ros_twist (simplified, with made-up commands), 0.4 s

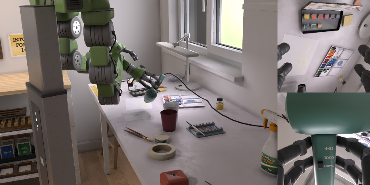R 479 -8 154, 63 -54 -56, 27 82 -50, 29, tips 18 -22 146, 18 23 146, -18 23 146, -18 -22 146. L 517 381 208, 43 -27 -86, 89 -3 45, 109, tips 19 63 147, 18 -62 147, -18 -63 146, -18 63 147. Base. Camera -527 -1574 649, 48 84 -27, 86 -51 -5

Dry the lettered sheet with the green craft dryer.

right_twist: {linear: {x: 0.012, y: 0.023, z: -0.002}, angular: {x: 0.00, y: 0.00, z: 0.00}}
right_gripper: {position: 0.014}
right_thumb: {thumb_x: 0.000, thumb_y: 0.000, thumb_z: 0.000}
right_index: {index_x: 0.000, index_y: 0.000, index_z: 0.000}
right_middle: {middle_x: 0.000, middle_y: 0.000, middle_z: 0.000}
right_ring: {ring_x: 0.000, ring_y: 0.000, ring_z: 0.000}
left_twist: {linear: {x: 0.000, y: 0.000, z: 0.000}, angular: {x: 0.00, y: 0.00, z: 0.00}}
left_gripper: {position: 0.109}
left_thumb: {thumb_x: 0.000, thumb_y: 0.000, thumb_z: 0.000}
left_index: {index_x: 0.000, index_y: 0.000, index_z: 0.000}
left_middle: {middle_x: 0.000, middle_y: 0.000, middle_z: 0.000}
left_ring: {ring_x: 0.000, ring_y: 0.000, ring_z: 0.000}
cmd_vel: {linear: {x: 0.000, y: 0.000}, angular: {z: 0.000}}
